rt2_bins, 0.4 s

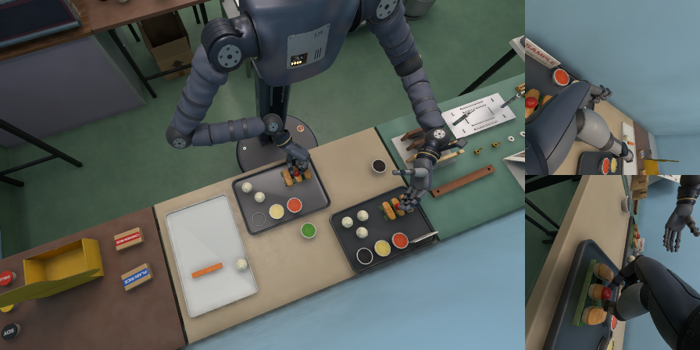R 351 -85 51, 59 -25 -76, 39 92 0, 8, tips 15 29 124, 15 61 126, 7 44 68, -10 41 60, -21 40 54. L 570 152 222, 4 -99 9, -93 0 36, 96, tips 15 12 123, 21 -106 124, 4 -106 125, -13 -107 122, -28 -104 102. Base. Camera 620 -319 1041, -29 10 -95, 36 93 -1

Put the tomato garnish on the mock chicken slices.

0 127 128 129 128 128 128 226 127 121 129 127 134 130 128 128 128 128 128 128 128 128 128 128 128 128 128 128 128 0 128 128 128 128 128 128 128 128 128 128 128 128 128 128 128 128 128 128
